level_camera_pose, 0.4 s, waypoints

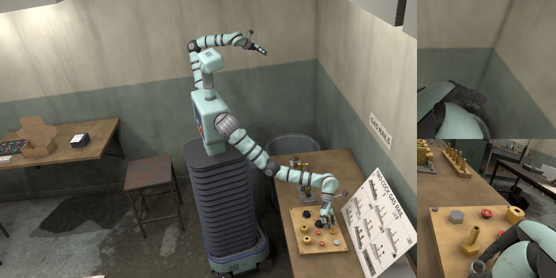R 392 1274 1121, 26 90 -34, -80 0 -61, 8, tips 13 24 105, 13 53 106, 5 37 62. L 245 689 2018, 76 53 -37, -20 -36 -91, 81, tips 13 10 103, 18 -89 104, 3 -89 105. Base. Camera 1287, -8 53 85, 99 16 0
R598818530526590466420500439008t500500500i500500500m500500500 L561672755576553463480464409081t500500500i500500500m500500500 B500500500

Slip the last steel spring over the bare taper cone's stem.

R598817530526590466420500439000t500509497i501491497m500500496
